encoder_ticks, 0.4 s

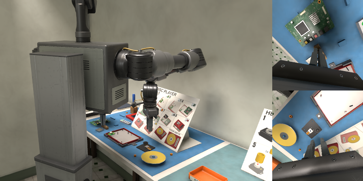R joints 91 25 -119 140 -70 -21 -109, 320 -202 101, 0 0 -100, 76 65 0, 20. L joints 88 17 -127 112 -56 -15 21, 412 159 29, 0 0 -100, 34 -94 0, 4. Torso joints 794. Base. Camera -797 -669 622, 87 43 -25, 44 -90 1
3083,2331,691,3642,1253,1810,806,20,3051,2245,609,3326,1413,1877,2283,4,794,0,0,2048

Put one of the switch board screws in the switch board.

3081,2332,690,3640,1254,1808,804,20,3121,2213,638,3417,1375,1907,2399,0,795,0,0,2048
